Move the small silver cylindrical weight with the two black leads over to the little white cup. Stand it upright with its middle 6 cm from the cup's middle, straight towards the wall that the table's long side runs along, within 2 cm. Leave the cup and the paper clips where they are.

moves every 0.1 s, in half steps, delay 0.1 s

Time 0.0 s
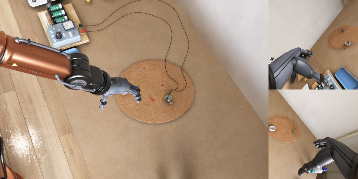C553 R484754434500600500592500539081t513490603i518589604m503590605r489590602e402666401 L436748531500600500408500462081t513510603i518411604m503411605r489410602e351664498

hold
Rm500499500
Ri498500500m500484499r500491501
Ri496500500m500463488r500464495
Ri496500500m501453468r502447473
Ri497500500m502465463r502458456
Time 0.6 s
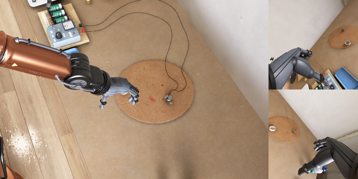C553 R484754434500600500592500539073t513490603i515589604m503561599r489564601e402666401 L436748531500600500408500462081t513510603i518411604m503411605r489410602e351664498

Rm501485474r502482464
Rr501497482
Rm500499495r500499494
Rt500501500i500499500m500500496r500500496
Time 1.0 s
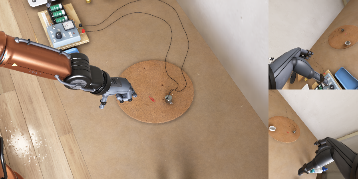C553 R484754434500600500592500539061t513489603i513589604m505536566r492534559e402666401 L436748531500600500408500462081t513510603i518411604m503411605r489410602e351664498

R505502506502502500500t500504501i500496501r500500497
R511508513506506499500t500518504i500483504m501500497r500500497
R520514524512512499500t500503501i500497501m500500499r500500499
R527520536516516497500t500500499i500501500
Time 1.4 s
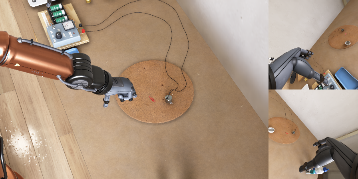C553 R486755436500600503593498536047t513499606i513579607m505536562r492533555e403667402 L436748531500600500408500462081t513510603i518411604m503411605r489410602e351664498

R534528545520520496500t500499500i500501500
R539530551524524496500t500516502i500485502m500500499r500501498
R541534553526526496500t500503499i500499499m500500501r500500501
R541536553526526496500t500498498i500503498r500500501
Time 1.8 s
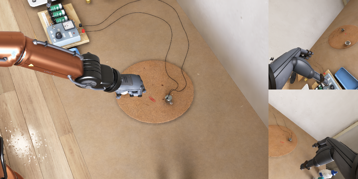C553 R494761447504598519598492519038t513504607i513573608m505536561r492534554e409673408 L436748531500600500408500462081t513510603i518411604m503411605r489410602e351664498

R541538553526524496500t500494498i500508498
R541538553526524496500t500501499i500504498
R539538551526526496500t500504500i500497498
R539540551526526496500t500505500i500502499
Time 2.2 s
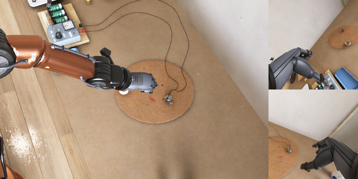C553 R505771461513591538599488495041t513503604i513576607m505536563r492534556e418687417 L436748531500600500408500462081t513510603i518411604m503411605r489410602e351664498

R537544551524524494500t500505500i500510498 L498498500
R536548549524526494500t500507500i500501500m500500499r500500499
R534550547526526496500t501519498i501483500m500500498r500500498
R532554543526524496500t500501500i500490499m501500500r501500500
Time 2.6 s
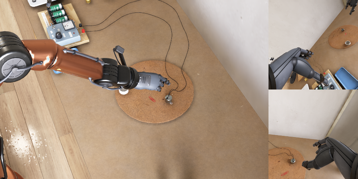C553 R512780472523584550596488476036t513509605i513578606m505536562r492534555e421698425 L436748531500600500408500462081t513510603i518411604m503411605r489410602e351664498

R527554536524522496500t500502500i500501500r500500501
R519554528520522496500t501512498i501486497m500500499r500500499
R510544517516516497500t499495500i499500499m499500500r499500500
R505532508512512497500
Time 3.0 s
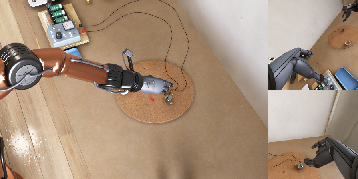C553 R518791479534574558591491459017t514520604i514563606m505536561r492534555e423716433 L436748531500600500408500462081t513510603i518411604m503411605r489410602e351664498

R502520500t499488501m500500501r500500501
R500508502502502500500i500503500
hold
hold
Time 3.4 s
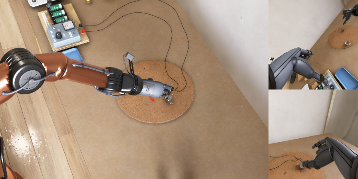C553 R518795480537571560589492454032t512508605i512570605m505536562r492534555e424721433 L436748531500600500408500462081t513510603i518411604m503411605r489410602e351664498

hold
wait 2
R500504498 L500498500
R500514498e502514498 Le494512499
R500522500e500524498 Le488522497
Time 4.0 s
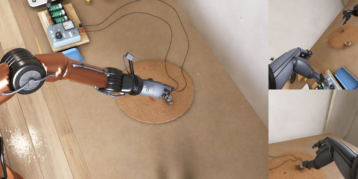C553 R518796480537571560589492454033t512508605i513570605m505536562r492534555e424721433 L436748531500600500408500462081t513510603i518411604m503411605r489410602e351664498

R498528500e500530500 Le486526495
R498530500e500532500 Le486526495
R500532500e500534500 Le488528495
R500532500e500534500 Le488528495
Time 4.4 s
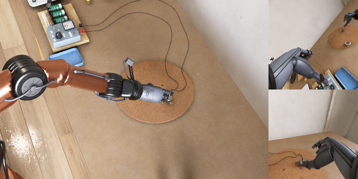C553 R518803480537571560589492455033t512508605i513570605m505536562r492534555e424728433 L436748531500600500408500462081t513510603i518411604m503411605r489410602e348669497

R500530500e500530500 Le490526497
R500524500e500524500 Le492522497
R500516498e502518500 L500500498
hold
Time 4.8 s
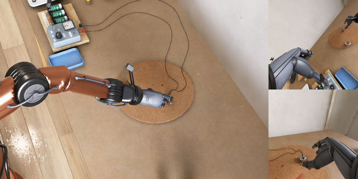C553 R518809480537571560589492455033t512508605i513570605m505536562r492534555e424735433 L436748531500600500408500462081t513510603i518411604m503411605r489410602e346676496

L498500500
hold
hold
R504514502504500498500
R510528505506500495500
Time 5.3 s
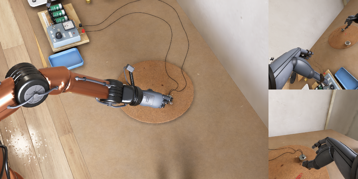C553 R518809480537571560589492455033t512508605i513570605m505536562r492534555e424735433 L436748531500600500408500462081t513510603i518411604m503411605r489410602e346676496

R517540511508500495500
R520544516510498495500
R518540519510498495500
R516532519508500495500t500501500i500499500
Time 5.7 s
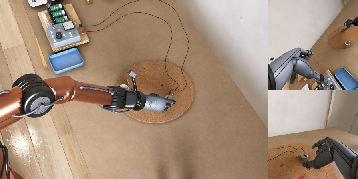C553 R522817482539567564589492455033t512508605i513570605m505536562r492534555e427747431 L436748531500600500408500462081t513510603i518411604m503411605r489410602e346676496

R514522517506500497500t500505500i500495500
R507514515506500497500t500503500i500497500
R505506510t500505500i500495500
Rt500501500i500500501
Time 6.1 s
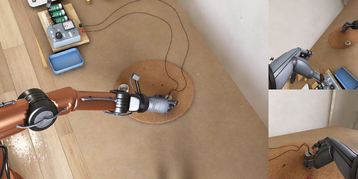C553 R525822486540562567589492454028t512511605i513567605m505536562r492534555e426761430 L436748531500600500408500462081t513510603i518411604m503411605r489410602e346676496

Ri500501500
Rt500504500i500495500
hold
Rt500505500
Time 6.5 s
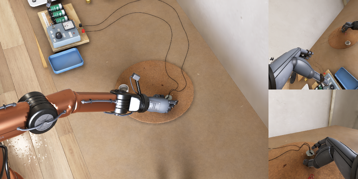C553 R525823487540562567589492454026t513513605i513566605m505536562r492534555e426763430 L436748531500600500408500462081t513510603i518411604m503411605r489410602e346676496

Rt500505500i500494500
Rt500505500i500494500
Rt500505500i500494500
Rt500505500i500494500
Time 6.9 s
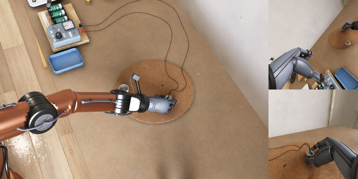C553 R525823487540562567589492454016t513519605i513558606m505536562r492534555e426763430 L436748531500600500408500462081t513510603i518411604m503411605r489410602e346676496

Rt500503500i500494500
Rt500505498i501494498
Rt501511497i502490496m500500498r500500498
Rt501516495i502486495m500500497
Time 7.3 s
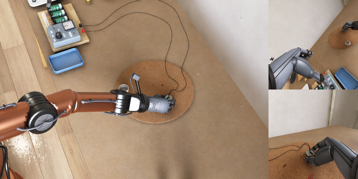C553 R525823487540562567589492454012t513521605i513554606m505536562r492534555e426763430 L436748531500600500408500462081t513510603i518411604m503411605r489410602e346676496

Ri502487496r500500497
Rm500500497
Rr500500498
Ri502486495m500500497r500500498
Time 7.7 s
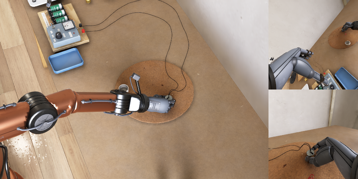C553 R525823487540562567589492454010t512522604i513554605m505537559r492534552e426763430 L436748531500600500408500462081t513510603i518411604m503411605r489410602e346676496

hold
Rm500500497r500500498
R498496500
R498484500m500500498r500501498
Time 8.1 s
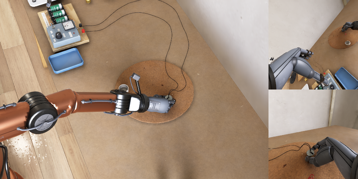C553 R525823487540562567588492454011t512522604i513554605m505537555r492534550e426763430 L436748531500600500408500462081t513510603i518411604m503411605r489410602e346676496

R500472500
R500466498
R500468498t502514497m500501499r500501499
R500478500
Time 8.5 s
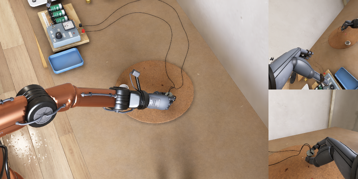C553 R525816487540562567589492454011t512522604i513554605m505537554r492535548e426755431 L436748531500600500408500462081t513510603i518411604m503411605r489410602e346676496

R498492500
hold
hold
R485498509500500502500
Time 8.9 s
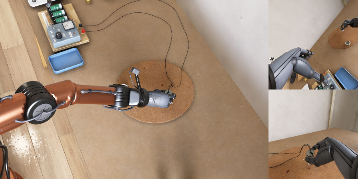C553 R525815487540562567589492454011t512522605i513554605m505538553r492536548e426753432 L436748531500600500408500462081t513510603i518411604m503411605r489410602e346676496

R468498523500500504500
R449494537500502504500t503515496i501487496r500501499
R436496544501502506500
R432498546501502506500
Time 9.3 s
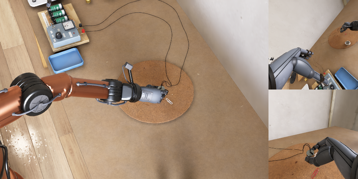C553 R514815494539563567588495453011t513522605i513554605m505538553r492537547e422746437 L436748531500600500408500462081t513510603i518411604m503411605r489410602e346676496

R436502544501502506500
R445508539500502504500e469490533
R456516530500502504500
R472526519500502504500
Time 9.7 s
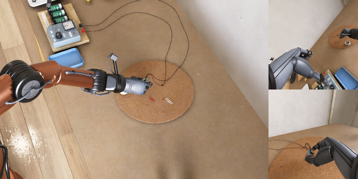C553 R502817503538564567588499452011t514522605i513554605m505538553r492537547e416743443 L436748531500600500408500462081t513510603i518411604m503411605r489410602e346676496

R487532509500502504500
R496528502
R500520500
hold
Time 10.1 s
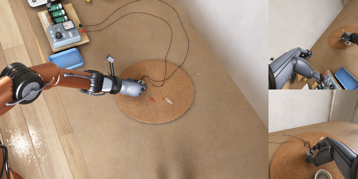C553 R500823504537565567587500451011t514522605i513554605m505538553r492537547e416748444 L436748531500600500408500462081t513510603i518411604m503411605r489410602e346676496

hold
hold
Rt500511497i501490497
Rt500504499i500496499
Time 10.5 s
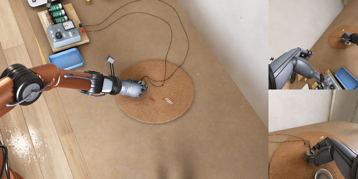C553 R500823504537565567587500451011t514522605i513554605m505538553r492537547e416749444 L436748531500600500408500462081t513510603i518411604m503411605r489410602e346676496

Rt500499500i500501500
Rt500497500i500503500
Rt500495500i500505500
Rt500492500i500509500m500500502r500499504
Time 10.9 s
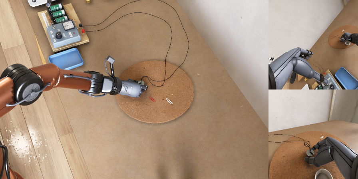C553 R500823504537565567587500451016t513519605i513557605m505538553r492537547e416749444 L436748531500600500408500462081t513510603i518411604m503411605r489410602e346676496

Rt500494500m500500505r500497505
Rt500497500r500498505
Rm500500505r500499504
Rm500499504r500500504
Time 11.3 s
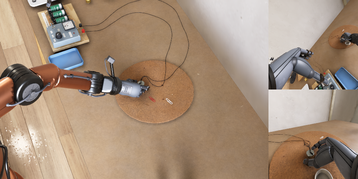C553 R500823504537565567587500451025t513513605i512565605m505537558r492534553e416749444 L436748531500600500408500462081t513510603i518411604m503411605r489410602e346676496

R498498498t500498500i500502500m500499504
R495490492
R493478487t499496500i500504500
R488462479
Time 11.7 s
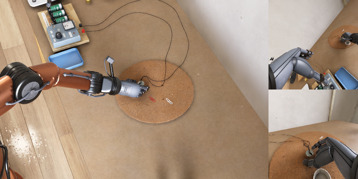C553 R500822503537565567587500451027t513512605i512566605m505536562r492534555e416747444 L436748531500600500408500462081t513510603i518411604m503411605r489410602e346676496

R484452473t500496500i500504500
R482440474i500503500
R479430472t500496500i500504500
R478426476
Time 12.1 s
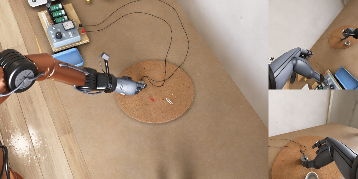C553 R495808496537564567587500451034t513507605i512571605m505536562r492534555e414727441 L436748531500600500408500462081t513510603i518411604m503411605r489410602e346676496

R480432482t500496500i500504500
R485448487
R489466491
R494482497
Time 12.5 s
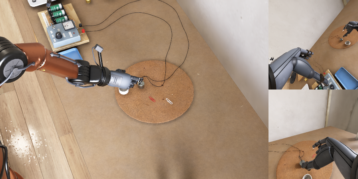C553 R492796493537565567587500451040t512504605i512575605m505536562r492534555e411715438 L436748531500600500408500462081t513510603i518411604m503411605r489410602e346676496

hold
hold
hold
hold
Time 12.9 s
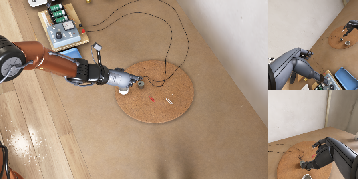C553 R492796493537565567587500451040t512504605i512575605m505536562r492534555e411714438 L436748531500600500408500462081t513510603i518411604m503411605r489410602e346676496

hold
hold
hold
hold
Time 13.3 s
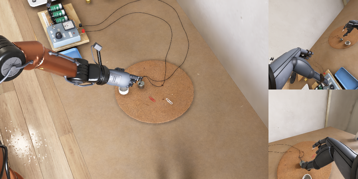C553 R492796493537565567587500451040t512504605i512575605m505536562r492534555e411714438 L436748531500600500408500462081t513510603i518411604m503411605r489410602e346676496

done
